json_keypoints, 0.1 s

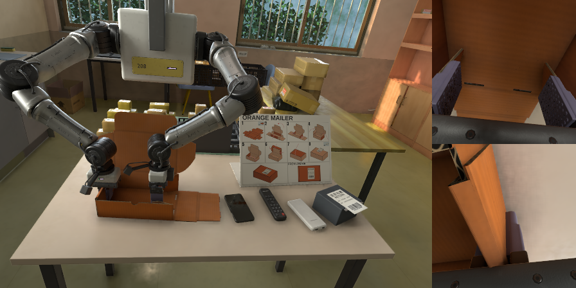R 460 -136 829, 0 0 -100, -5 -100 0, 8. L 470 48 857, 0 1 -100, -100 5 0, 94. Base. Camera 1216 137 1436, -88 11 -45, 7 99 9
{"right": {"points": [460.5, -135.5, 949.0, 461.2, -121.4, 829.0, 459.8, -149.8, 829.0]}, "left": {"points": [469.7, 47.3, 976.9, 412.7, 50.7, 857.0, 526.5, 45.1, 856.9]}, "base": [0.0, 0.0, 0.000]}

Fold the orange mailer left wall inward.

{"right": {"points": [458.6, -134.9, 944.0, 459.0, -125.1, 824.0, 458.1, -145.1, 824.0]}, "left": {"points": [468.8, 48.6, 976.3, 411.7, 52.0, 856.4, 525.6, 46.4, 856.2]}, "base": [0.1, -0.1, 0.000]}
